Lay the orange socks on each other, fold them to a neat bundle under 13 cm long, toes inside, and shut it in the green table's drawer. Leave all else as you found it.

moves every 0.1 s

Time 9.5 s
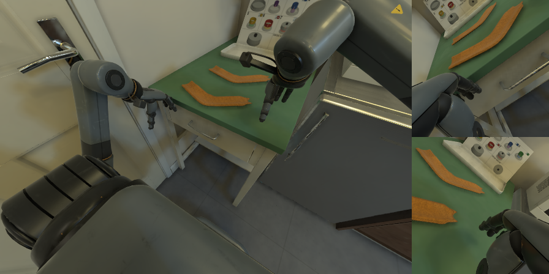C550 R549566336499600499552501585096t517487622i529606624m506607625r482607621e605541263 L458588349499600500449499414096t517513622i529394623m506393625r482393621e418610286

Lm500501500r500501500
L505500497500502500500t500495502i499506501m500506500r501506500
L512500492500505500500t500489502i499511501m500512500r501512500
L521500485500508500500i499511501m500512500r501512500
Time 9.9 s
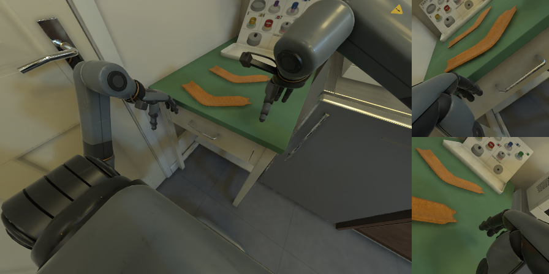C550 R549566336499600499552501585096t517487622i529606624m506607625r482607621e605541263 L461589348499600500446499416092t517508623i528400625m506399625r483399621e419610286

L528499480500511500500t500489500i499512500m500512500r501512500
L527499480500511500500t500490500i499512500m500512500r501512500
L521500485500509500500t500490500i499511500m500512500r501512500
L513500491t500488500i499511500m500512500r501512500
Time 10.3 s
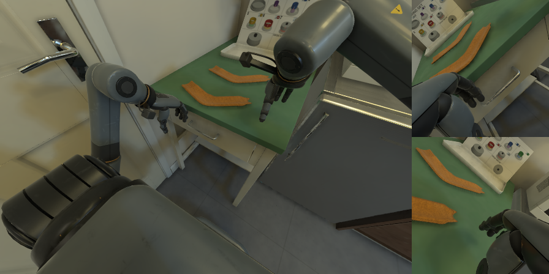C550 R549566336499600499552501585096t517487622i529606624m506607625r482607621e605541263 L472588340498600500433499426060t517493624i527416625m506416625r484416621e421611287

L505500496500502499500t500489500i499512500m500512500r501512500
L501500499t500490500i499512500m500512500r501511500
Lt500491500i500505500m500505500r500505500
Lt500499500r500504500
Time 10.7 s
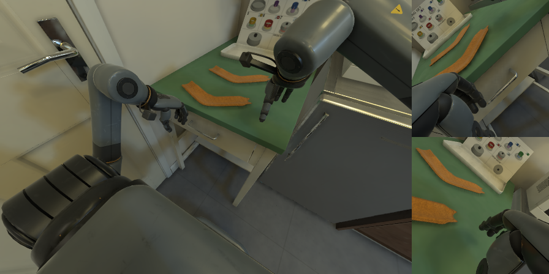C550 R549566336499600499552501585096t517487622i529606624m506607625r482607621e605541263 L473589339499600500433500426037t517481624i526428625m506428625r485428621e421612287

R500498500 L500498500t500492498i499507498m500503499
R500494500e500495500 L500494500t500498500i500502500m500502500e503495502
R500489500e500488500 L500489500t500494499i500503499e502489501
R500483499e500483500 L500483500t501487497i500506499m500504499e501483500
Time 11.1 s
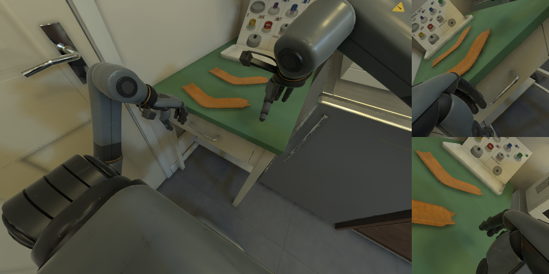C550 R549565336499600499552501585096t517487622i529606624m506607625r482607621e605541263 L473588339499600500433500426031t517478623i526431624m506429625r485429621e422612288

R500478499e500480500 L500478500t500499500i500500501m500501500e500479503
R500475500e500477500 L500474500i500497501m500499500e502478506
R500476500e500477500 L500476500m500498501e503479505
R500478500e500479500 L500478500e502480502
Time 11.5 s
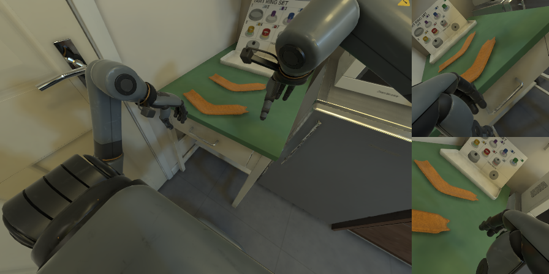C550 R549564336499600499552501585096t517487622i529606624m506607625r482607621e605541263 L473586339499600500433500426030t517476623i526430625m506429625r485429621e423612290

R500479500e500480500 L500479500e501479501
R500481500e500480500 L500481499e499479498
R500480500e500480500 L500481500e499479499
R500481500e500481500 L500481500e499479499
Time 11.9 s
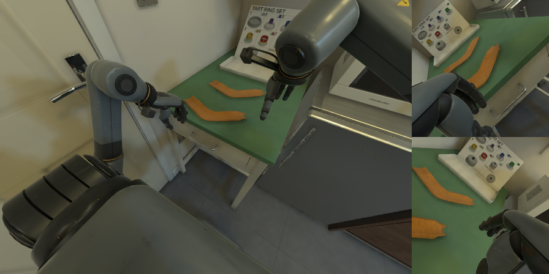C550 R549564336499600499552501585096t517487622i529606624m506607625r482607621e605541263 L473587339499600500433500426030t517477623i526429625m506429625r485429621e423613290

R500480500e500480500 L500479500e500479500
R500480500e500479500 L500479499e500479500
R500478500e500478500 L500479500e500479500
R500479499e500479500 L500480500e500479500
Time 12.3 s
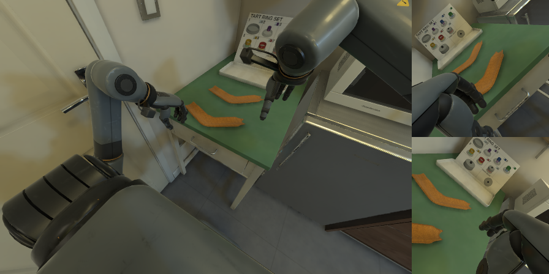C550 R549564336499600499552501585096t517487622i529606624m506607625r482607621e605540264 L473587339499600500433500426031t517477623i526429625m506429625r485429621e422611290

R500479499e500480500 L500480500e501480501
R500480500e500480500 L500480500e500479500
R500481500e500481500 L500480500e499479499
R500480500e500480500 L500479500e500479500
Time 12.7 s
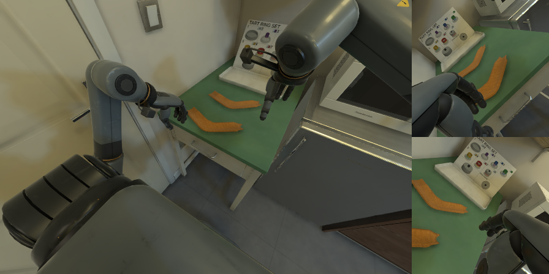C550 R549564336499600499552501585096t517487622i529606624m506607625r482607621e605542263 L473587339499600500433500426031t517477623i526429625m506429625r485429621e422613290

R500481500e500480500 L500481500e499479498
R500485500e501482499 L500486499e498481493
R500492500e501489499 L500492499e499488493
Le500495497
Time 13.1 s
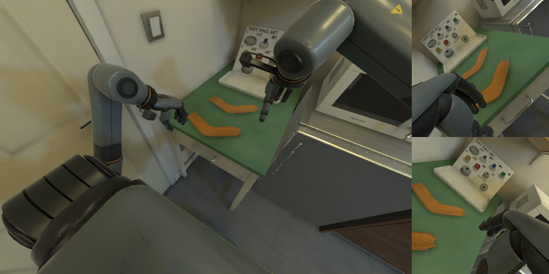C550 R549566336499600499552501585096t517487622i529606623m506607625r482607621e605541263 L473589339499600500433500426031t517477623i526429625m506429625r485429621e422612288

hold
R500499500
hold
hold
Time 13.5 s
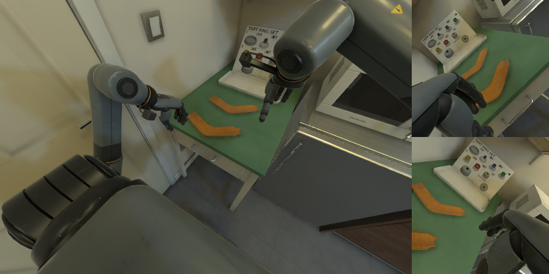C550 R549566336499600499552501585096t517487622i529606624m506607625r482607621e605541263 L473588339499600500433500426031t517477623i526429625m506429625r485429621e422612287

R502503499499500506500t500504501i500496501m500496500r500496500 L505501507503506502500e493495503
R504508499498501513500t500509502i499491501m500490500r501490500 L510504516507513504500e486490504
R506513500497502520500t500510501i499489501m500488500r501488500 L516508524512519506500e488490506
R507515499496503525500t500512501i499488500m500488500r501489500 L521509528516523507500
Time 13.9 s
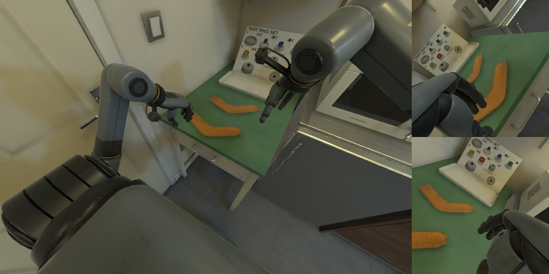C550 R550570336478597496552515584083t517497624i528595625m506597625r483596621e609547260 L477591347494599513419503442031t517477623i526429625m506429625r485429621e418609289

R508515498496504529500t500512500i499488500m500488500r501488500 L526510530519527508500
R508514498496506532500t500512500i499488500m500488500r501488500 L528510530522529509500
R508513498496509534500t500511500i499488500m500488500r501488500 L530510529524530510500
R508511499496510533500t500511500i499488500m500488500r501488500 L531509526525529510500
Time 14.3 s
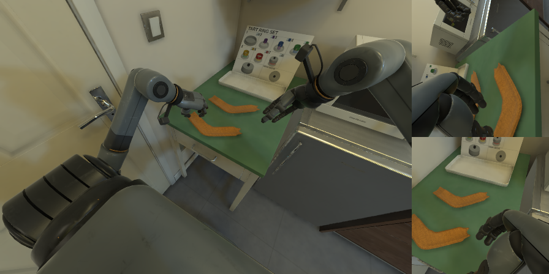C550 R551575335435576496546543577054t517510624i527580625m506582625r484582621e613563250 L489595361492588546402501482031t517477623i526429625m506429625r485429621e418606294

R507510500496512534500t500510500i499488500m500488500r501488500e500541476 L531509523526529510500
R506508500495513534500t500509500i500495500m500495500r500495500e495543477 L530508520527529510500
R506507500494514536500t500508500i500496500m500495500r500495500 L530507518528529510500
R506506500493514537500t500502500i500497500m500498500 L530506515528528510500
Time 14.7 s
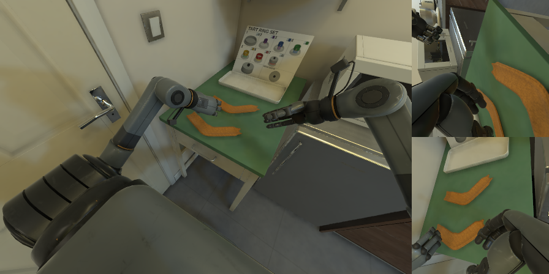C550 R553577336406534508531570565035t517521624i526572625m506573625r485573621e612581240 L503598371507564577404484522031t517477623i526429625m506429625r485429621e417604297

R506505501492514537500t501510498i499491498m500494499 L528507513527527509500
R505504501491514536500t500501500i500499500m500499500 L525507511526525507500
R505503502491513535500t500509498i500496499m500498499 L521506509525522506500
R506501502491512535500t499497501i500504501m500501501 L518506508523519505500
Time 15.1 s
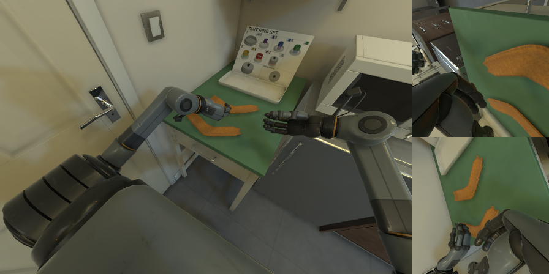C550 R556576337405485526500586551025t517527623i525567624m506570624r485571621e605596230 L514599376530534589419461543031t517477623i526429625m506429625r485429621e416603299

R508501503490513536500 L516506507521517504500
R510501503489513537500 L515505506521516502500
R511501503489512536500t500498500 L512503506519513500500
R512501504489511535500 L510501506516510499500
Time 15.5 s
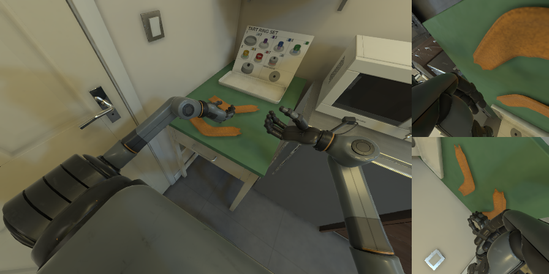C550 R562575339431445548462583540031t517523624i526570625m506571625r485571621e594608223 L521600379549510587429446546031t517477623i526429625m506429625r485429621e416603298

R514502505488511536500 L509498506514508497500
R516502506488510537500e467520491 L508495506512506494500
R517502507488510537500m500500499e467517493 L506492506508504490500
R517502508488509536500e470514494 L505488506505502487500
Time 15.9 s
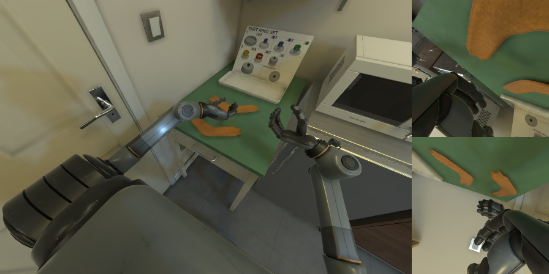C550 R570576343475430567428560535031t517523624i526570625m506571625r485571621e581617219 L524597382556492583427447544031t517477623i526429625m506429625r485429621e418606296

R517503509488509536500 L504483506501500483500
R518503510487508538500 L504479507497499480500
R518503510488507538500e485505497 L502476508493498476500
R517502509489506537500e492503497 L500475509489497473500
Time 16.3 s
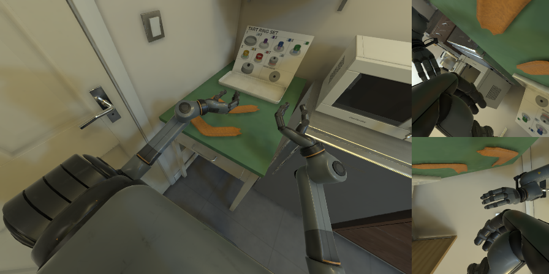C550 R579578347515440578410525537031t517523624i526570625m506571624r485571621e572620218 L525589384551482584416471545031t517477623i526429625m506429625r485429621e428613291

R515502509490505536500e497501498 L497474510486497470500
R513502509491504535500e497501501 L495475510484498469500
R512502509492503534500 L494478512481499468500
R511500509493502534500 L494481514479499467500
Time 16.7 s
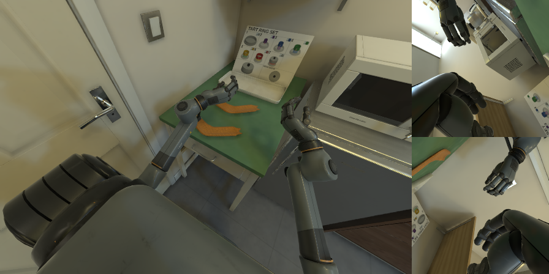C550 R587580352547472583412477542031t517523624i526570625m506571624r485571621e570621218 L522578390539483591414529542031t517477623i526429625m506429625r485429621e443620286

R510500508494501533500 L496486516477500467500e525504496
R510502507494500531500 L499491517475500468500e521502499
R509503506494500529500 L503495517474501471500e526501499
R509503506495499527500 L507497518474502473500e530500500
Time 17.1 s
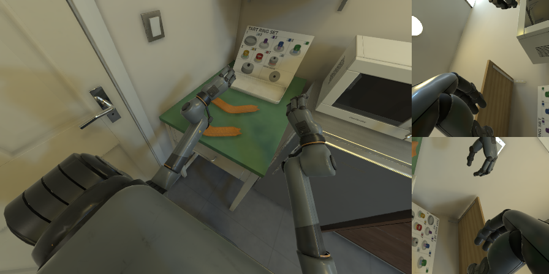C550 R591582355553503584431444546031t517523624i526570625m506571624r485571621e570621221 L522575398536501593439576523031t517477623i526429625m506429625r485429621e454621285

R509504507495499527500 L512499520472502473500e531498504
R510506507494499528500 L516501521471502473500e530497506
R512507508493500528500 L520502522469501474500
R514506509492500528500 L524503522469501476500
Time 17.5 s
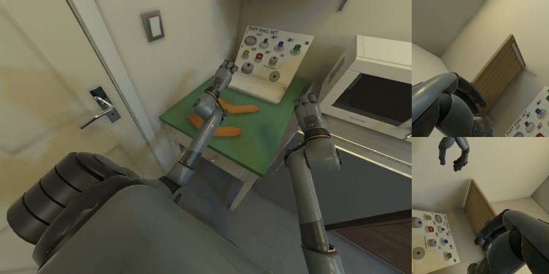C550 R595585358547528584454427550031t517523624i526570625m506571624r485571621e573619224 L528576406542523588470595490031t517477623i526429625m506429625r485429621e467620288

R516507509490501527500 L527504520469500480500
R517508510488503527500 L529506519468498484500e525487518
R518508510485505526500 L533511514468498492500e512486526
R519508510482506524500 L535518508469500501500e494484538
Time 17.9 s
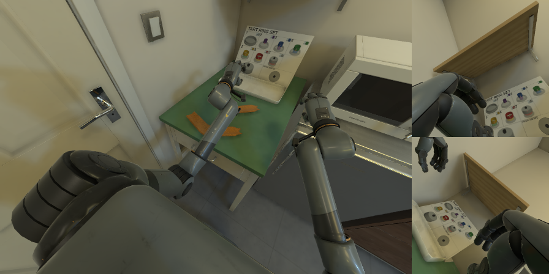C550 R602590362532558575487425564031t517523624i526570625m506571624r485571621e581614230 L541581413550549571493584447031t517477623i526429625m506429625r485429621e476615296

R517509507479506521500 L535526499471503513500e478479548
R515510504477506518500 L532533491473508523500
R512512499476505515500 L527534483477514528500
R509513495477504513500 L523529478481519528500
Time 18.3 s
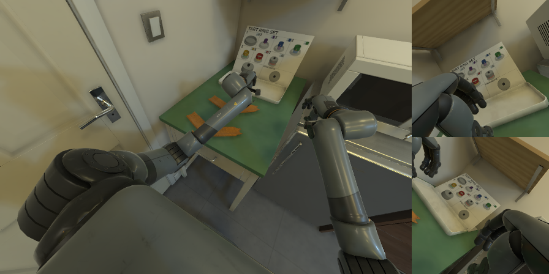C550 R608596363517586549512449585031t517523624i526570625m506571624r485571621e590606239 L555595409538583540468553421031t517477623i526429625m506429625r485429621e471605314

R506514491478503511500 L518522476485522527500
R503514490479501508500 L514515478488522523500
R502511491484500506500 L508508483491518516500
R501507493490500504500 L504503488494513510500
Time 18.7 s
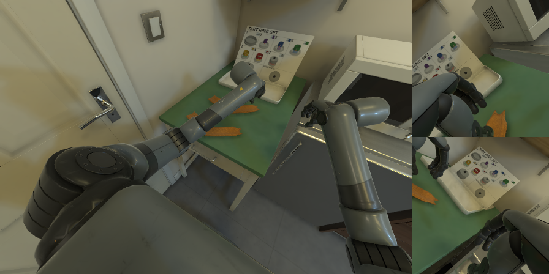C550 R609602358505598520519479596031t517523624i526570625m506571624r485571621e593600245 L561603399515598514431520430031t517477623i526429625m506429625r485429621e473596323

R500503496495500502500 L501501494497507506500
R500500499
L500499500
hold
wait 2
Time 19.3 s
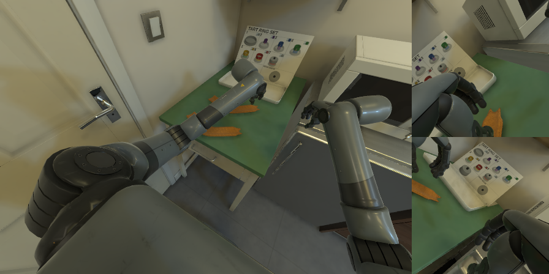C550 R609603357504598517519483597031t517523624i526570625m506571624r485571621e594599246 L562603398512599511428517433031t517477623i526429625m506429625r485429621e474594324

B502500504
B508500517
B517501535
R499502503 L499502503 B524501552
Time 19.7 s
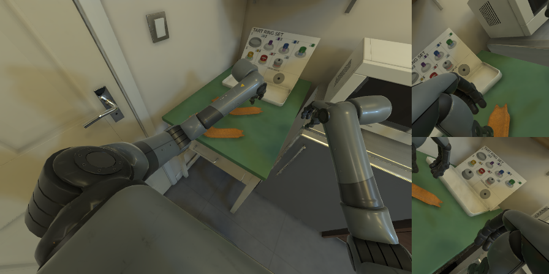C550 R609602358504598518519482596031t517523624i526570625m506571624r485571621e594599250 L562602398512599512428517433031t517477623i526429625m506429625r485429621e473594326

R498502505 L498503504 B529502562
B531502565
L498499500 B530502563
B526501554
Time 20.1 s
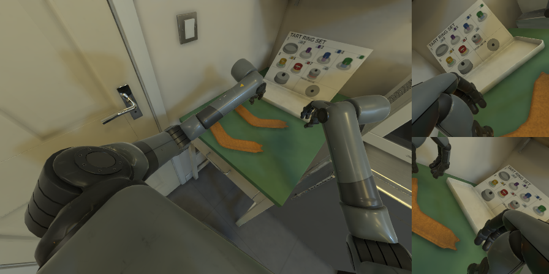C550 R608603357504598517519483597031t517523624i526570625m506571624r485571621e594599246 L561603398512599511428517433031t517477623i526429625m506429625r485429621e474594324

B521501541
L501498498 B513500525
R501499497
L502498496
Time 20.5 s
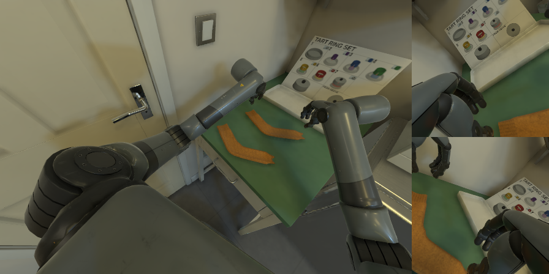C551 R608603357504599517519483597031t517523624i526570625m506571624r485571621e594599245 L561604397512599511428516433031t517477623i526429625m506429625r485429621e474594323

R501498496
hold
hold
hold
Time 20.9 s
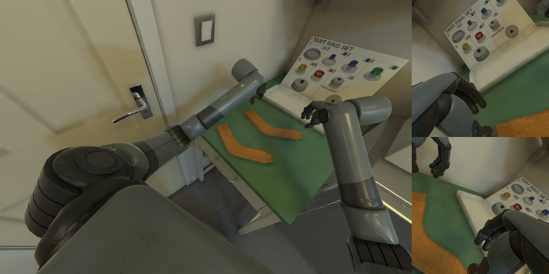C550 R609603357504598517519482597031t517523624i526570625m506571624r485571621e594599246 L562603398512599512428517433031t517477623i526429625m506429625r485429621e474594324

hold
hold
hold
hold
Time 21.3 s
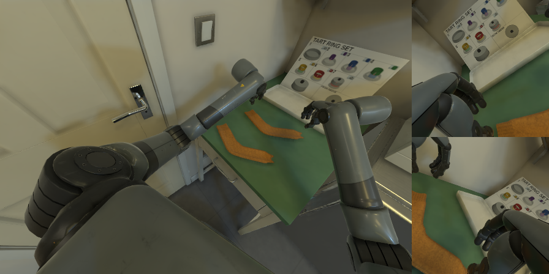C550 R609603357504598517519482597031t517523624i526570625m506571624r485571621e594599246 L562603398512599512428517433031t517477623i526429625m506429625r485429621e474594324

R501507502498500500500 L501507501498500502500
R502516503495500501500 L502515502497500503500
R504525505492499502500 L503525504495500505500
R504532507491499502500 L504532506494499507500
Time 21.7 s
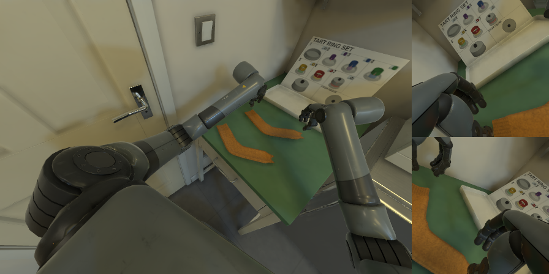C550 R609607358503599512519487597031t517523624i526570625m506571624r485571621e594598248 L562607398509599508428512432031t517477623i526429625m506429625r485429621e476593325

R504533506492500501500 L504532505495499506500
R503528504495500501500 L502527503497500503500
R501522501497500501500 L500522501498500501500
R499517500 L500517500
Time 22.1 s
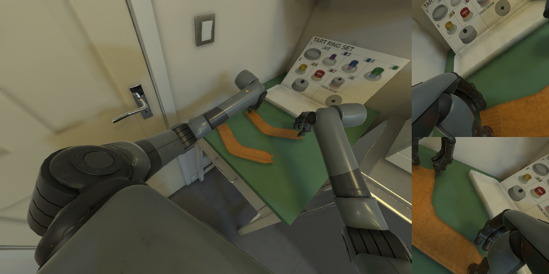C550 R611621360500600502519498598031t517523624i526570625m506571624r485571621e592597250 L563621400502600501427502431031t517477623i526429625m506429625r485429621e479592324

R499515500 L500514499
R500513500 L500512500
R501507500 L500508500
L500507500500500501500
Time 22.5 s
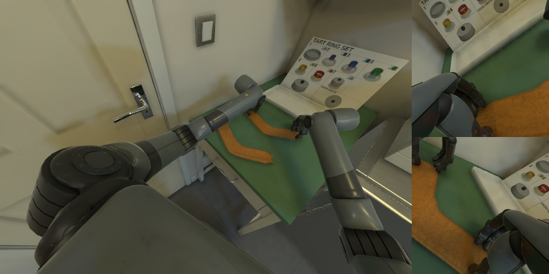C550 R611625360500600502519498598031t517523623i526570625m506571624r485571621e592598250 L563625400502600501428502431031t517477623i526429625m506430625r485429621e480593324

hold
hold
R501505500t500502501i500497500m500498501r500497500 L500505500t500498501i500503500m500503500r500503500
R501504500t500504500i499494500m500496500r500495500 L500504500t500495500i500505500m500505500r500505500
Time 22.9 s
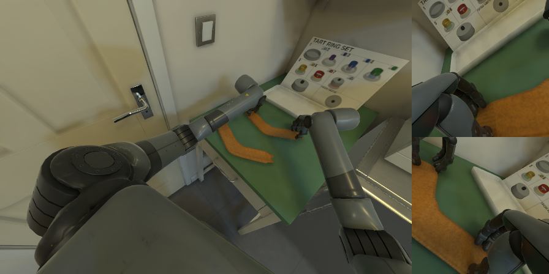C550 R611625360500600502519498598030t517523624i526569625m506570625r485570621e592598250 L563625400501600502427502431029t517476624i526431625m506431625r485431621e480592324

Rm500495500r500495500 Li500505500r500505500
R501504500500500500500t500506500i499494500m500495500r500494500 L500504501t500494500i499506500m500505500r500505500
Ri499494500m500495500r500494500 L500504501i499506500m500505500r500505500
Ri499494500m500495500r500494500 Li499506500m500505500r500505500
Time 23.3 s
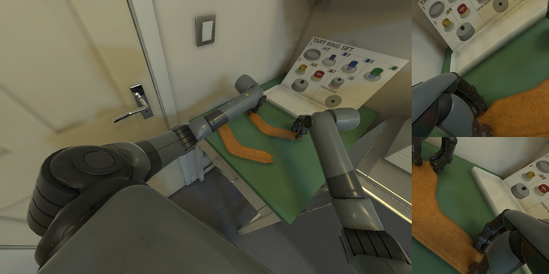C550 R611625360500600502519498598021t516525624i525562625m506564625r486562621e592598250 L563625400501600501427502431020t516473624i525438625m506437625r486437621e480592324

Rt500501500i499493500m500495500r501494500 Lt501494500i499506500m500505500r500505500
Ri499493499m500495500r501494500 Lt501493500i499506500m500505500r500505500
Ri499493499m500495500r501494500 Lt501492500i499507500m500505500r500505500
Rt500501499i499493500m500495500r501494500 Lt501497499i499507499m500506500r500506500
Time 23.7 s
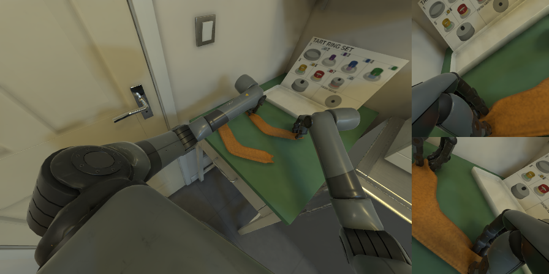C550 R611625360500600502519498598015t516525624i524555625m506558625r487556621e592598250 L563625400501600501427502431011t516471625i524443625m506442625r486442621e480592324

Rm500495500r501494500 Li499508499m500506500r501506500
Ri499494499m500495500r501494500 Li499507499m500506500r501506500
Rm500495500r500495499 Lm500506500r501506500
Rm500494500 Lm500506500
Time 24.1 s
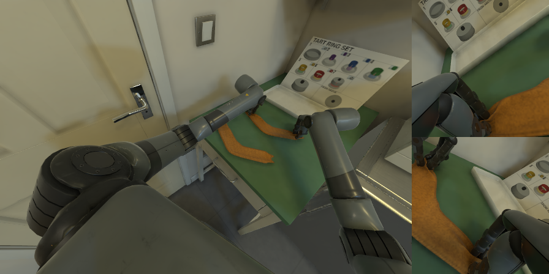C550 R611625360500600502519498598010t516524624i524548624m506552625r487548621e592598250 L563625400501600502427502431003t517470624i524451624m506449625r487450622e480592324

Rm500494500 Lt500492499i500503499m500502499
R501502500t501514497i499494497m500497498 L499503500t502481494i499509496m500504497
R500495499t502525493i499488494m500495496 L499495499t503472489i499515493m500506495
R500486497t504532489i499485492m500494495 L498485498t503471488i499516492m500507496
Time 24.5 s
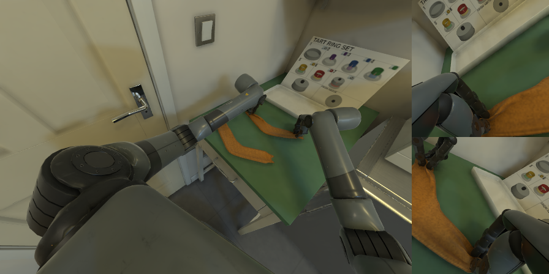C550 R610624359500600501519499598000t516531622i523546623m506548623r487548621e591598250 L563623399501600501427502431000t516465623i524451624m506452623r487452621e479592323

R501473493t503527490i499486493 L500473493
R504466486 L503467486
R510470478m500494498 L510470479i499518492m500507497
R517478472499500500500t504526490 L517477473
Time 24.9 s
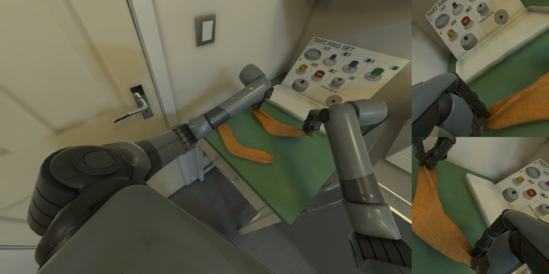C550 R613611353500600502519498598000t516533623i523547624m506547623r487548621e595597247 L566611393502600501428502431000t516464623i524451624m506452624r487452621e480592324

R522484470 L522483469499500501500
R524486468m500493497 L523485467t504472488m500508496
R523487468t504526489m500493496 L522486467
R521486469499500501500 L521486468e509495500
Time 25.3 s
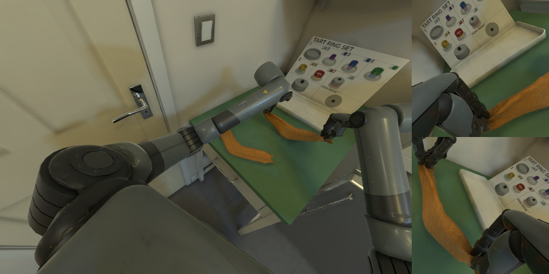C550 R622606341500600502519498598000t516534623i523547624m506547624r487548621e600598239 L574605380501600501428501431000t516464623i524451624m506452624r487452621e485592321

R521486470 L521487469e506491504
R521487471499500500500 L520488472e509492502
R518490476 L517490476499500501500e508492502
R512493483499500500500 L512493482e504491504
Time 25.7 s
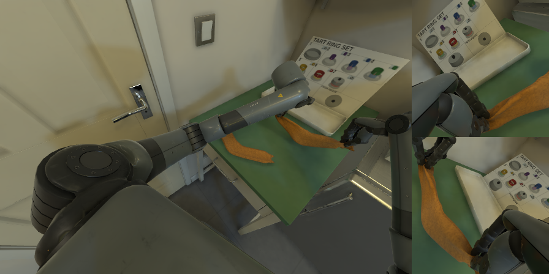C550 R631600328500600501519499598000t516534623i523547624m506547624r487548621e603597232 L583600368500600500428500431000t516464623i524451624m506452624r487452621e488589323

R506497491 L505497492e500494504
L501499498
hold
hold
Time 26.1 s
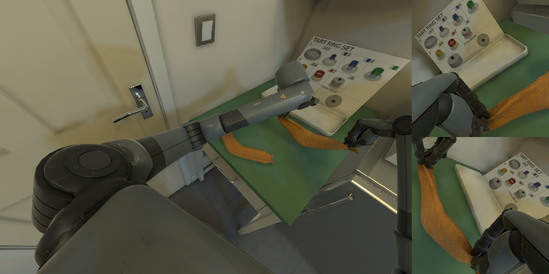C550 R632599326500600500519500598000t516534623i523547624m506547624r487548621e604597230 L584599366500600500428500431000t516464623i524452624m506452624r487452621e488587323

hold
B498500503
B492500515
B485500531
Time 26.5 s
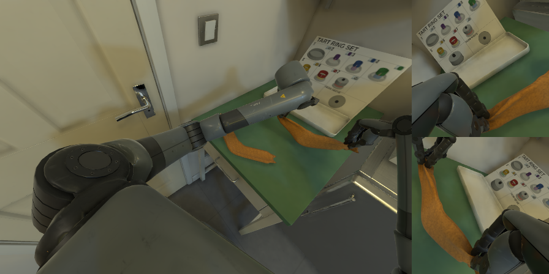C550 R632600326500600500519500598000t516534623i523547624m506547624r487548621e604597230 L584600366500600500428499431000t516464623i524452624m506452624r487452621e487587323

R497498500 L497498500 B477499547
L496498500 B471498558
R496498500 L496498500 B467498565
B465498566
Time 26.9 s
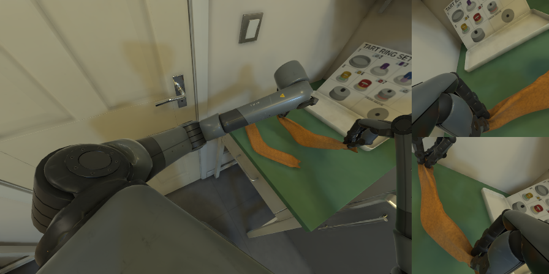C550 R631599327500600500519500598000t516534623i523547624m506547624r487548621e606597229 L584599366500600500428500431000t516464623i524452624m506452624r487452621e492587325

B466498565
B468498561
B473499553
Lt505472488 B480499539
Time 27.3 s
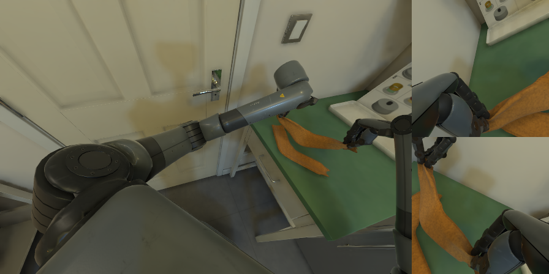C550 R632599327500600500519500598000t516534623i523547624m506547624r487548621e606597230 L584599366500600500428500431000t515464623i524452624m506452624r487452621e491587325

R502501500 L502501500 B488500523
R504502500 L503502500
R504502499 L504502499
hold
